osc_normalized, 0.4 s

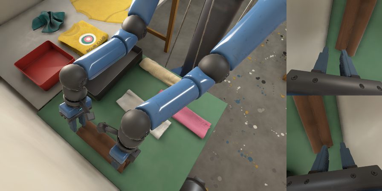R 755 -152 898, 40 6 -92, 92 -2 39, 30. L 755 56 898, 39 -6 -92, -92 -3 -39, 30. Base. Camera 763 158 1503, -38 -28 -88, -60 80 1

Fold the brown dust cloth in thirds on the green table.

[-0.035, -0.001, 0.021, -0.003, 0.017, 0.000, 0.36, -0.038, -0.002, 0.020, -0.001, 0.012, -0.004, 0.36, 0.000, 0.000, 0.000]
